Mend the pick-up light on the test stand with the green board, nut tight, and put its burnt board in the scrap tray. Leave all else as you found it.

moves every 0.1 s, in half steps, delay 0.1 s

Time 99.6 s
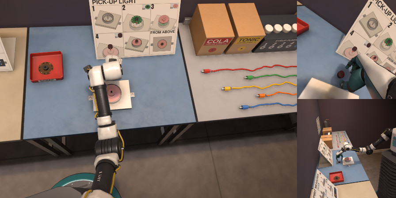C568 R485763380497600499496501600026t515518624i515576625m507543574r490540566l478539560e490735279

R498508500
hold
R500498498
hold
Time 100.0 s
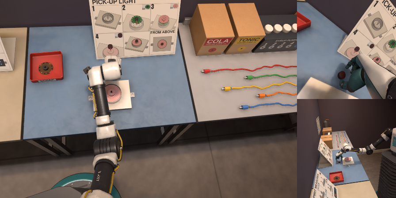C568 R484766381500600500493500600026t515518624i515576625m507543574r490540566l478539560e489735279

hold
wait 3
R499496496
hold
hold
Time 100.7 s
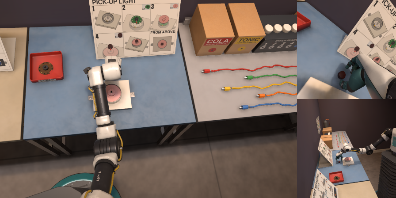C568 R485766381500600500493500600026t515518624i515576625m507543574r490540566l478539560e489735279

hold
R500506498
R498516498
R498518498
R498514500
